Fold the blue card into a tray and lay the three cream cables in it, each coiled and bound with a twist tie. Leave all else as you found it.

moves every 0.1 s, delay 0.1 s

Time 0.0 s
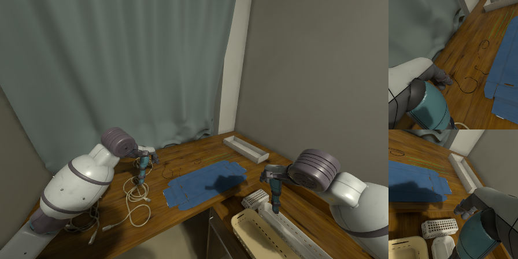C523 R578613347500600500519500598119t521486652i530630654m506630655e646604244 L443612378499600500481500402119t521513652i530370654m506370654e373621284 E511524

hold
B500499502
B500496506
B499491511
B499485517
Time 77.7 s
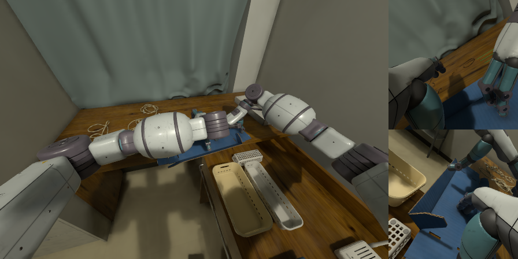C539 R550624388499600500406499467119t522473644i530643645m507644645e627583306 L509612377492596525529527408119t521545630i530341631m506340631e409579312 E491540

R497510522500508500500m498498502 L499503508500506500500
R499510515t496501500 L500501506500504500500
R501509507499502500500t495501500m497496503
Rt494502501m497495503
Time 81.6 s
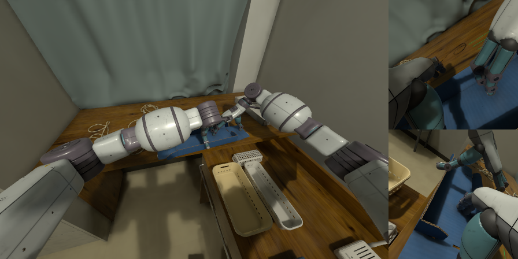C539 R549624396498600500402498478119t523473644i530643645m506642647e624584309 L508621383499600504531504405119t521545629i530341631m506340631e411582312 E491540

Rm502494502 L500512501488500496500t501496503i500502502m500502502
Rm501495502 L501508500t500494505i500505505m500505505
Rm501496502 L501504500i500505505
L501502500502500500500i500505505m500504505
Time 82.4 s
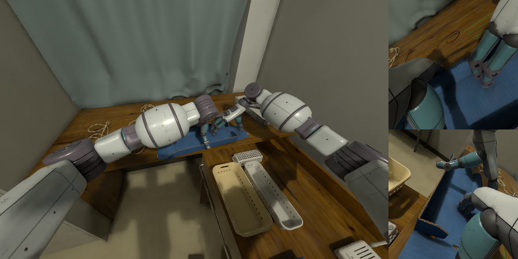C539 R549624396498600500403498478119t523473644i530643645m507641647e624584309 L508624380504599488531487406119t521543631i530348638m506347638e412583311 E491540

Rm500499502 L501501501503500501500t500495504i500503502m500502501
L501502501503500501500m500501501
Rm500500501 L500502500502500501500t500495503i500503502m500502502
R500511501t497503501 L500502500502500501500t500494503i500503502m500502502
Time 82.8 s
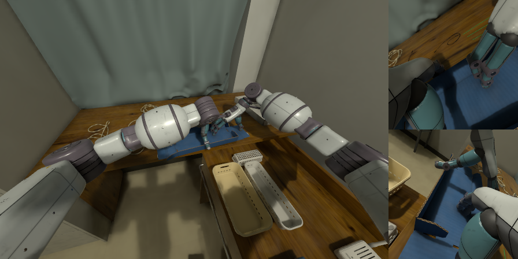C539 R549624396497600500403498478119t522473644i530643645m507641647e624584308 L508624380503600491531490406119t521542632i530349639m506347637e411583311 E491540

Rm499501501 L501502500502500501500
Rm499502501 L501503500503500501500
L500504501503500501500
Rt497502500m499502500 L500504501503500501500t501497503
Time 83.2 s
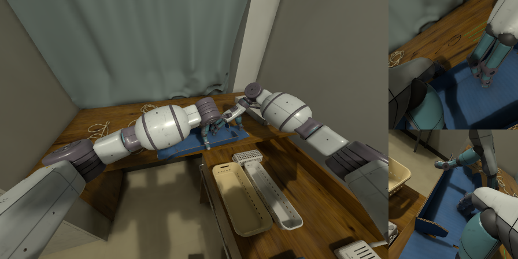C539 R549624395498600500403498478119t522473645i530643645m506641647e624584308 L509623379503600494532493405119t520540633i530351640m506349639e411583311 E491540

L500504501503500502500
Rm500503500 L500505500503500502500
L500504501503500501500t501496502i500502501m500501501
L500504501503500501500
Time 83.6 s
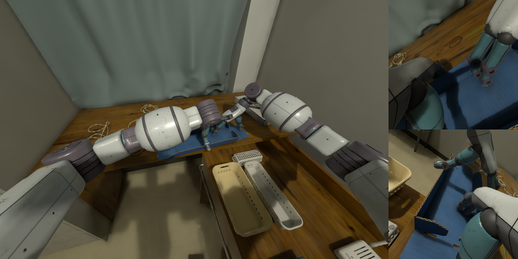C539 R549624395498600500403498478119t521474644i530643645m506642647e624584309 L509623379501600496532496405119t521540634i530351640m506349639e411583311 E491540

Rm500503500 L500504501503500501500t501495503
Lm500501501
Rt497500500
hold
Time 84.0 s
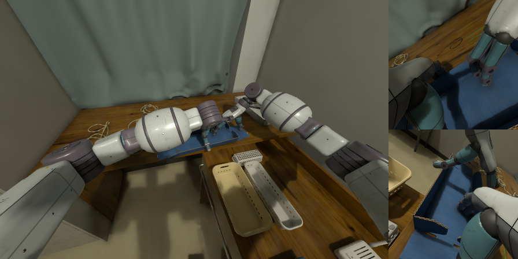C539 R549624396498600500403498478119t521474644i530643645m506643646e624584309 L509622378501600498532498405119t521540634i530352641m506350640e410583311 E491540

hold
hold
Rt497500500 L501505499
L502505495
L503505493
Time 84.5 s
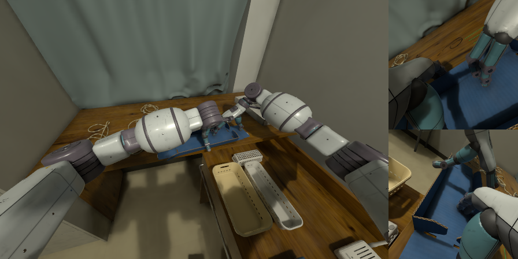C539 R549624395498600500403498478119t521473644i530643645m506644646e624584308 L509622377501600499532498405119t521539634i530351640m506351641e410583311 E491540

Rm499501501 L502504494t500496503i500503502e500499500
L502504496t500496503i500505503
L501504499500500501500t500496503m500501501
Lt500496503i500506504
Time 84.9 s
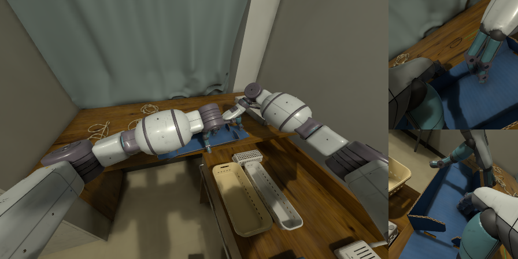C539 R549625395498600500403498478119t522473644i530643645m506644646e624584308 L510623375501600500532500405119t521535637i530350640m506351641e410583311 E491540

hold
Rm499500501 Lm500501500
Lt500500499i500504502
hold
Lm500499500
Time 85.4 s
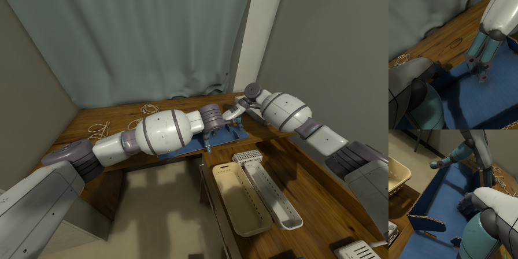C539 R549625395498600500403498477119t521473644i530643645m506644646e624584308 L510622375500600501532501405119t521536636i530351640m506352642e411583311 E491540

hold
L500503502498500500500
L500502503497500499500
L499501504497500499500
L499501504497500499500
L499500504497500499500t500499501
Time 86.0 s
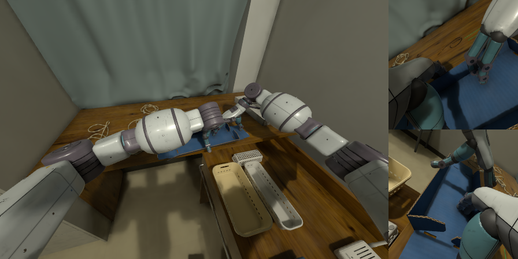C539 R549624395498600500403498477119t521473644i530643645m506644646e624584308 L510622376501600499532498405119t521535637i530352641m506352642e411583311 E491540

L499499504497500499500
Rm500499501
Lt500499501i499503502m500501500
Lt500498501
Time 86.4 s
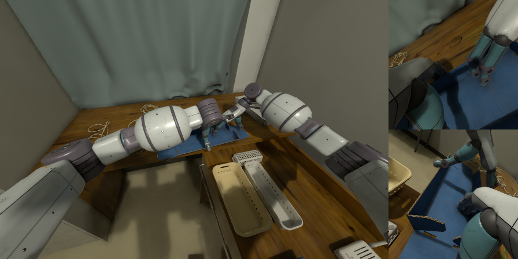C539 R549624395498600500403498477119t521473644i530643645m506644646e624584308 L509621376502600495532495405119t521534638i530353642m506352642e411583311 E491540

Lt500498502i499504502
Lt500497502m500501501
Lt500497502i500505502
Lm500501501
Lt500498502
Lm500501500
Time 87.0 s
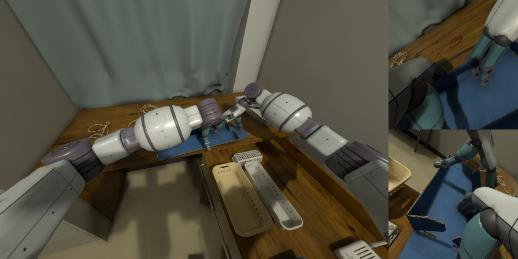C539 R549625395498600500403498478119t522473644i530643645m506644646e624584308 L509621376502600495532495405119t521531640i530355643m506353642e411583311 E491540

Lt500499501
Rt497502501 Lt500500499i500501501
Li500499500m500499500
Lt500500498i500499499m500498499
Rm499499501 Lt500501499i500499499
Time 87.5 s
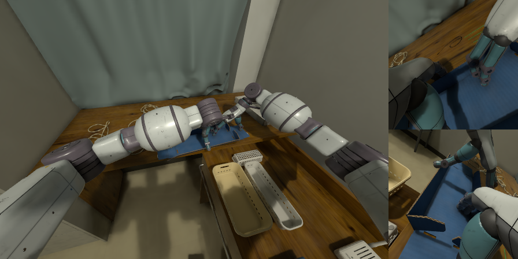C539 R549625395498600500403498478119t522473644i530643645m506644646e624584308 L509621376502600495532495405119t522532639i530354642m506354643e411583311 E491540

Lt500502498i500499499m500498498
Lt500504497i500498497m500497497
hold
Rm499498501 Lt500501500i500498498
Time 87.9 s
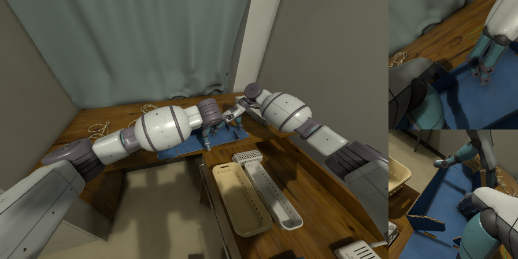C539 R549625395498600500403498478119t521473644i530643645m506644646e624584308 L509621376502600495532495405119t521533638i531352641m506352641e411583311 E491540

Lt500498501
Lt500497502
Li499501500
hold
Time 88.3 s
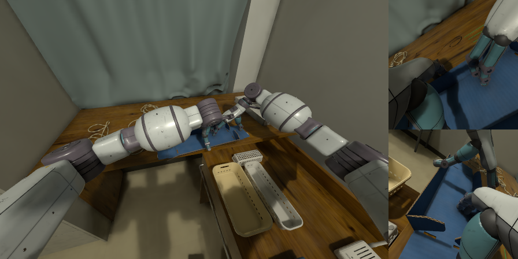C539 R549625395498600500403498477119t522473644i530643645m506643646e624584308 L509621376502600495532495405119t521534637i531349638m506350639e411583311 E491540

Li499501501
Rt497503501 Lt500505500i499497498m500499501
Lt500500503m500502504
L500502502t500496504i500497498m500506506
Rm499498502 L500502503501500501500t500491506m500510508
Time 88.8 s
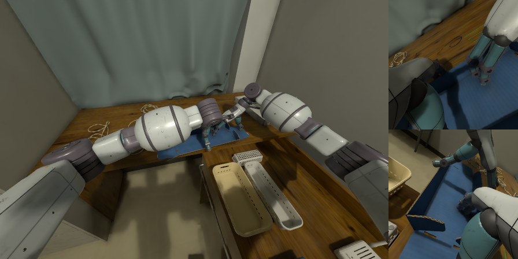C539 R549625395498600500403498477119t522473644i530643645m506644646e624584308 L509621376502600495532495405119t522534640i529347636m506350641e411583311 E491540

L500503503t500491506m500511508
L500503502501500501500t500492505i500506503m500503499
Rt497503501 L500504503501500500500t501481508i500514506m500506498
L499504503502500500500t501469511i499521509m500509499
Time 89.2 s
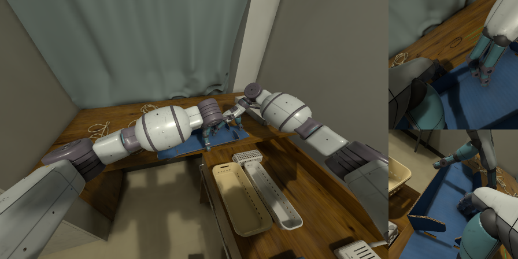C539 R549625395498600500403498477119t521473644i530643645m505644646e624584309 L509621377501600496532496405119t521531643i530349638m506356646e411582312 E491540

L499504504502500501500i500516506
Rm500498502 Lt501471509i500512505m500509503
L499506503502500501500t501480504i500510504m500509503
Rt498504501 L499505503502500501500t501485502i500510504m500510503
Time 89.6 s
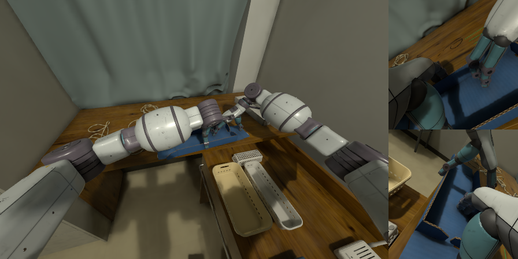C539 R549625395498600500403498477119t521473644i530643645m505644647e624584309 L509621377501600498532498405119t521508652i529364644m506364646e411582312 E491540

Lt501484502i500511505m500510504
Rm500497501 L499506504t500481501i500512505m500511504
L499507504t500478502i500512506m500511505
Rt498503501 Lt500476502i500513505m500512504
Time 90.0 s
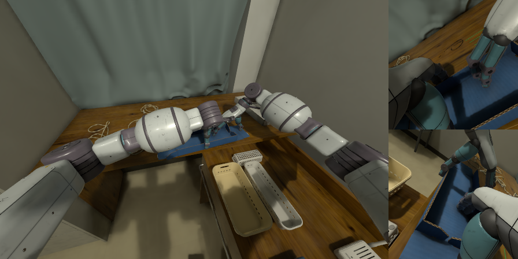C539 R549625396498600500403498477119t521474644i530643645m505644646e624584309 L509621378500600500531500405119t521508651i529369648m506369650e410582311 E491540

L499508504t500474503i500514505m500512504
L499509504t500473502i500515504m500513503
L498509504t500472503
Rt498502501m501496502 Lt501471503i500514504m501513503
hold
Rt499502501m501495502 Lt501467503i500517505m500516503
L499510503
R500508502
R501498499499497499500
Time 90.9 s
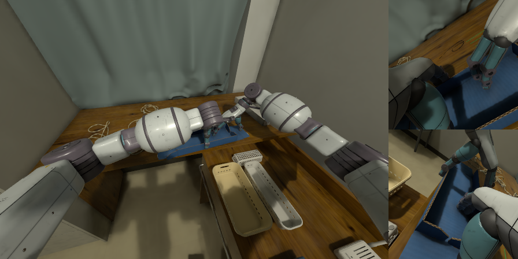C539 R549625396498600500403498478119t521473644i530643645m506644646e624584309 L509621378500600502531502405118t521510651i529371651m506372654e411582312 E491540

R502486497499496499500 L499509502t501465503
R503476496500495499500m501498501 Lt501464503i500519504m501513502
R503472496t501501500i500498501m500500501 L499508501
R504475497t502503503i500495504m500497503 L499508501
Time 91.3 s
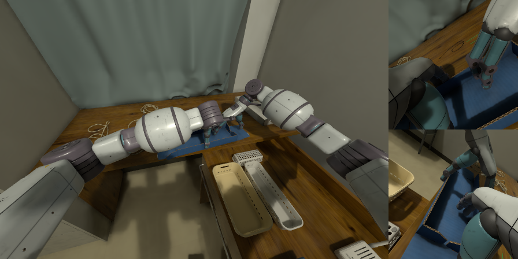C539 R549620394499600500403499474119t520475645i530643645m506640648e625582309 L509621378500600501531501405118t521511651i529372652m505372654e410582311 E491540

R506479499499502499500t501506505i500491506m499493505 L499508501t501467503i500517504m500512502
R509485501499507499500t501509506i500489506m499490505e511489496 Lt501470503i500516503
R510490503500511500500t500510505i500488506m500489504 L499507502t501466503i500520504m500514502
R512494504500514500500t500511504i500489504m500489502 Lm500515501
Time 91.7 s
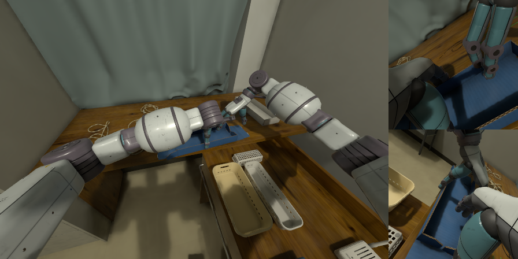C539 R552609392500600500403500476119t521480649i530635651m506634653e628578308 L509620378500600501531501405119t521510652i529370651m506371654e411582311 E491540

R513497505500516500500t500511503i500490502m500490501 Lt501466502i500522504m500516501
R513498506500518501500t500511501i500491500m500490500 L499508501
R514499506500518501500t500509500i500492500m500489500
R514500505500518500500t500508500i500491500m500489500
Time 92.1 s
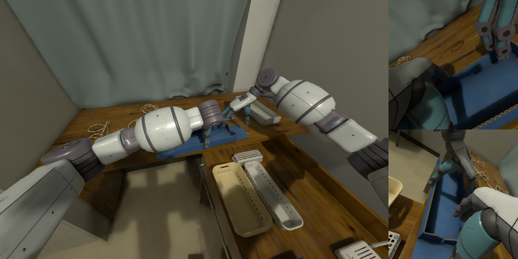C539 R557607394500600500400500499106t521494654i530621655m506621655e634576303 L509620378500600501531501405119t522508652i529369651m506369654e411582311 E491540

R514500506500519500500t500509500i500490500m500489500
R513500506500519500500t500510500i500489500m500489500
R514499506500518500500t500511500i500489500m500489500
R513499506500518501500t500510500i500489500m500489500
